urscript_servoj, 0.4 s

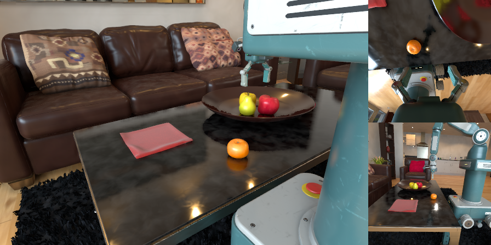R joints 21 54 122 -1 4 -16, 370 -137 646, -1 0 -100, -8 -100 0, 70. Base. Camera -49 347 790, 80 -46 -38, -52 -85 -5
servoj([0.3723, 0.9437, 2.1309, -0.0167, 0.0769, -0.2784])
rq_move(1)
set_base([0.000, 0.000, 0.0000])

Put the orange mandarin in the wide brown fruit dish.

servoj([0.2461, 1.1470, 2.0821, 0.0157, -0.0821, -0.1277])
set_base([0.000, 0.000, 0.0001])
